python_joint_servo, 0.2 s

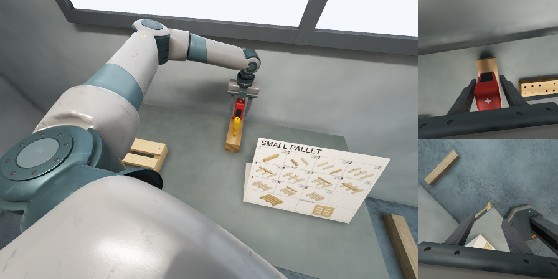R joints 119 89 -106 117 -84 100 -38, 418 -543 342, 0 0 -100, -91 41 0, 73. L joints 88 40 -105 86 90 -74 70, 667 282 154, 0 0 -100, 41 -91 0, 62. Torso joints 773. Base. Head 37 54. Camera 114 43 728, 47 36 -81, 61 -80 0
right.servo_j([2.068, 1.560, -1.857, 2.036, -1.469, 1.753, -0.670])
right.gripper.move(0.073)
left.servo_j([1.538, 0.705, -1.829, 1.507, 1.563, -1.291, 1.230])
left.gripper.move(0.062)
torso.move(0.773)
base.move(0.000, 0.000, 0.000)
head.move(0.650, 0.939)

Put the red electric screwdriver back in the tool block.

right.servo_j([2.068, 1.562, -1.858, 2.037, -1.470, 1.751, -0.670])
left.servo_j([1.594, 0.719, -1.811, 1.534, 1.597, -1.347, 1.234])
torso.move(0.774)
